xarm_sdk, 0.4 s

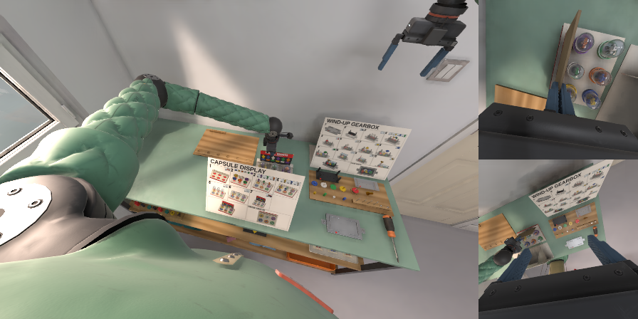R 851 -255 594, 0 0 -100, 0 -100 0, 110. L 749 79 134, 14 -11 -98, -98 -16 -12, 3. Base. Head 22 52. Camera 137 27 838, 56 23 -79, 37 -93 0
right.set_servo_cartesian([851.1, -254.6, 593.6, 180.0, 0.1, 0.0])
right.set_gripper_position(850)
left.set_servo_cartesian([749.3, 79.1, 133.6, -172.9, -7.7, -81.5])
left.set_gripper_position(22)
base.move(0.0, 0.0, 0.0)
head.move(22.0, 51.9)

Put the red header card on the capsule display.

right.set_servo_cartesian([851.0, -254.5, 593.6, 179.9, 0.0, 0.0])
left.set_servo_cartesian([761.0, 79.9, 129.2, -178.8, -6.6, -80.7])
left.set_gripper_position(1)
